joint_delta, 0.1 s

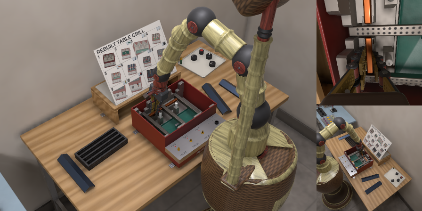R joints 1 17 46 94 -3 14 99, 563 -17 86, 16 -2 -99, -98 12 -16, 13. Torso joints 293. Base. Camera -389 1013 1503, 48 -53 -70, -74 -67 0

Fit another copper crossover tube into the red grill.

R500501500499498501503515 B500500500
